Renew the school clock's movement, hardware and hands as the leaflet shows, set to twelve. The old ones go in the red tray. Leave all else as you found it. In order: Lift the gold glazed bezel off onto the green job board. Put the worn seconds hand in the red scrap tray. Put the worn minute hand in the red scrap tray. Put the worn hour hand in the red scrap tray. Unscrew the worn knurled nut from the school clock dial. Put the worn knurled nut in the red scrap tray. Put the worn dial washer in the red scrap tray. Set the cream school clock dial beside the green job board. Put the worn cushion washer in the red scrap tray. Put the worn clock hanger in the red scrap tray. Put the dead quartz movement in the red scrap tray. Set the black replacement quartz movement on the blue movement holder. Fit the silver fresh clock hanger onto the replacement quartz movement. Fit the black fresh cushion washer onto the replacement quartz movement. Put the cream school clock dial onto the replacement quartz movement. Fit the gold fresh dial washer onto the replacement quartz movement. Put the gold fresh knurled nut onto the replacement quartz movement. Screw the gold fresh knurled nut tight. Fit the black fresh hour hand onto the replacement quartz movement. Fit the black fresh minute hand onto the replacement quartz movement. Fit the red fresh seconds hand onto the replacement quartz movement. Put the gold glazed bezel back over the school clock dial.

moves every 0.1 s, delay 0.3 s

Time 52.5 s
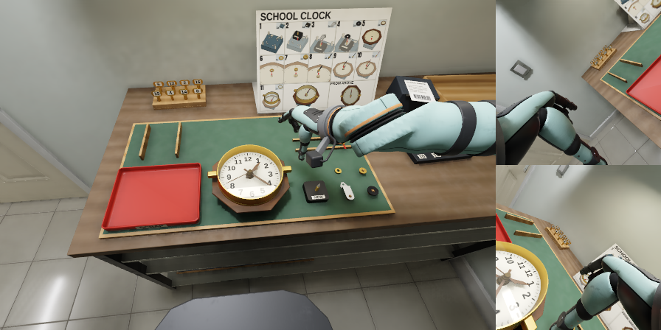C555 R526589331484597517463478590061t513489603i513589604m505537562e615544288 L385562295501600500509500400060t513511603i513412604m505463563e367546206 E495546

R504504491492510502500
R503501494495507501500
R502500496
R501499498499501500500
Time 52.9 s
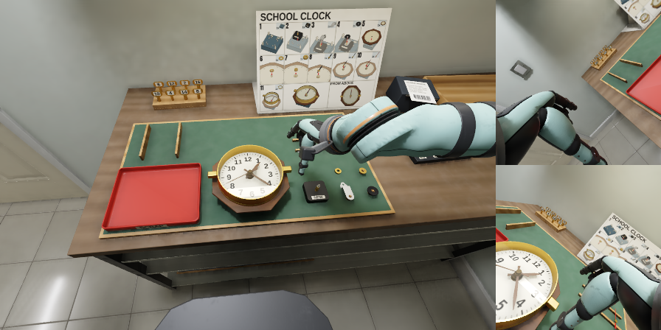C555 R528593325480598501486496599061t513489603i513589604m505537562e614543289 L385562295501600500509500400060t513511603i513412604m505463563e367546206 E495546

hold
hold
hold
hold
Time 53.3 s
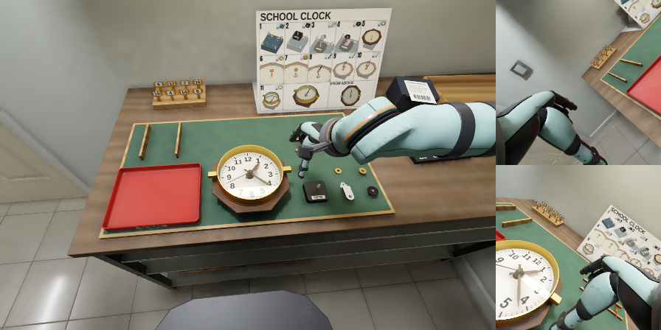C555 R528594324479598499491499600061t513489603i513589604m505537562e614543289 L385562295501600500509500400060t513511603i513412604m505463563e367546206 E495546

hold
R501498499
hold
R501498498
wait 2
L501499499
L502501500500499499500
L503504502500498498500e499504503
L504508505501496496500e499508506
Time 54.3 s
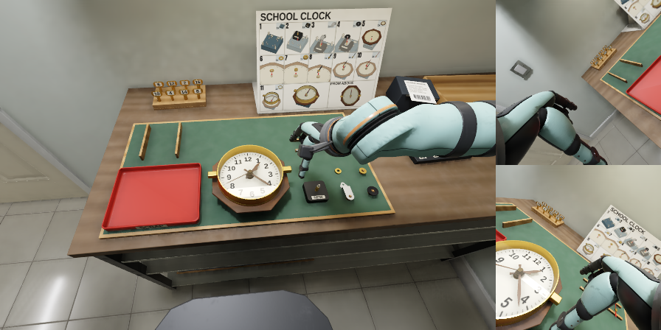C555 R528593324479598499491499600061t513489603i513589604m505537562e614543289 L385562295501600500509500400060t513511603i513412604m505463563e367546206 E495546

L507513508501495494500e498512507
Re501501500 L510518512501494493500e499517512
L515521516502493492500e499520516
L521523519502493490500e499522518
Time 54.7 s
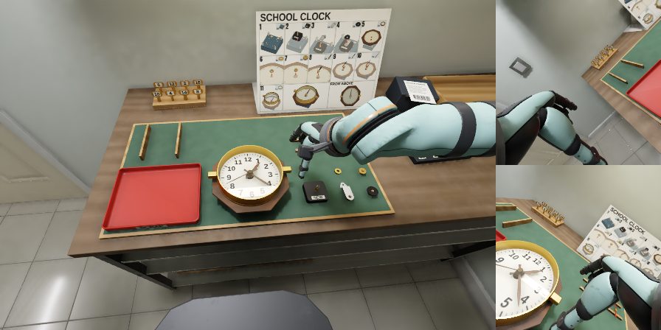C555 R528593324479598499491499600061t513489603i513589604m505537562e614543289 L386565296504600500513500401060t513511603i513412604m505463563e367548207 E495546

L529524522502494489500e501524526
L538523525502495488500e502525530
L546522526502496488500e504524535
R501499499 L554520526503498488500e506522539
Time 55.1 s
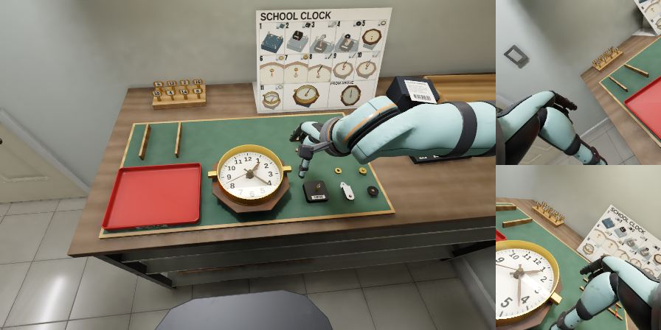C555 R528593324479598499491499600061t513489603i513589604m505537562e614543289 L392574303517599503523499403060t513511603i513412604m505463563e366556213 E495546

L561516525503500489500
L566513522503501490500e511513546
L570509517503503491500e513507547
L570505510503504492500e515502547
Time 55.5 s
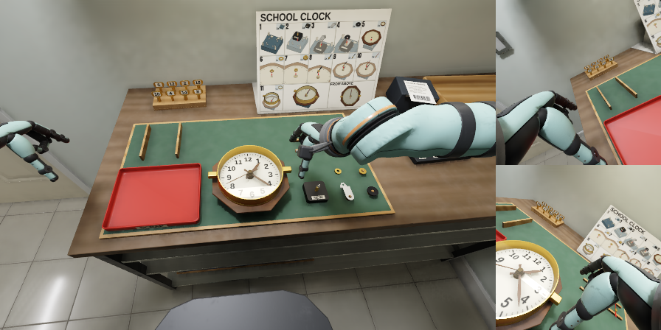C555 R528593324479598499491499600061t513489603i513589604m505537562e614543289 L412585315533594506528497404060t513511603i513412604m505463563e368565229 E495546

L567503504503505494500e517497545
L561503500503506495500e517492541
L555502495503507497500e517488537
L547502492502506498500e517487533
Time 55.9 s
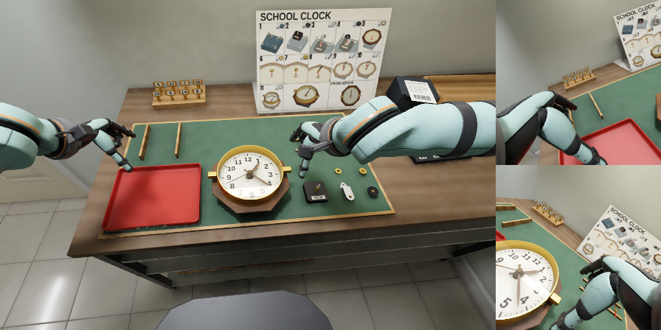C555 R529593324479598499491499600061t513489603i513589604m505537562e614543289 L442590323545589508524496403060t513511603i513412604m505463563e373568249 E495546

L538502491502505498500e515486527
L529502491501505499500e513486521
L521501492501504500500e510488516
L514500493501503500500e508491511
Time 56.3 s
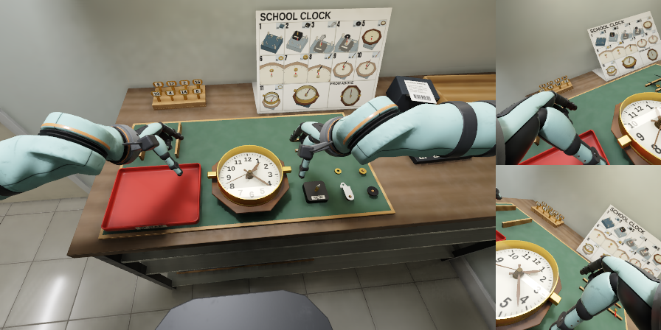C555 R528593324479598499491499600061t513489603i513589604m505537562e613543288 L466592323549587507515499401060t513511603i513412604m505463563e380563266 E495546

L508500495e505495507
L503499498
hold
hold
